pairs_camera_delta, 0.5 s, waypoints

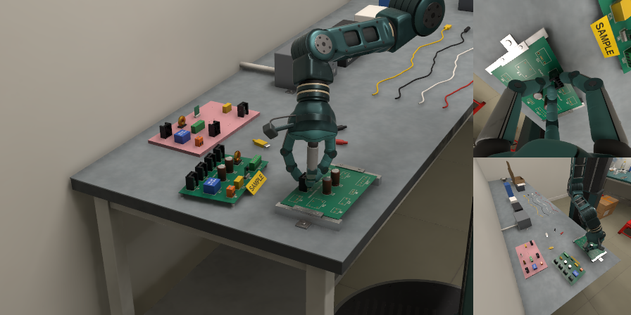R 140 37 1448, 1 88 48, 4 -48 88, 13, tips 0 -11 152, 20 12 153, -9 5 151. Base. Camera 763, -4 -88 -47

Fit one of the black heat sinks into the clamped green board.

position x=+0 y=+0 z=+0 grip=+13 thumb thumb_x=+0 thumb_y=-7 thumb_z=-1 index index_x=+5 index_y=+3 index_z=-1 middle middle_x=-7 middle_y=+4 middle_z=+0 | base forward=+0 left=+0 turn_left=+0.0
